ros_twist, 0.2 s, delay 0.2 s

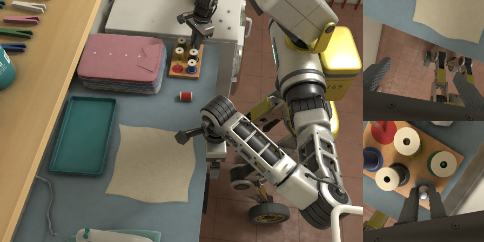R 345 -255 42, 18 12 -98, 57 -82 0, 18. L 312 315 220, 0 0 -100, 0 -100 0, 110. Base. Camera 379 742 1089, 2 -52 -85, -100 0 -2

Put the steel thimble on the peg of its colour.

right_twist: {linear: {x: 0.001, y: 0.000, z: -0.003}, angular: {x: 0.00, y: 0.00, z: 0.00}}
right_gripper: {position: 0.052}
left_twist: {linear: {x: 0.000, y: 0.000, z: 0.000}, angular: {x: 0.00, y: 0.00, z: 0.00}}
left_gripper: {position: 0.110}
cmd_vel: {linear: {x: 0.000, y: 0.000}, angular: {z: 0.00}}
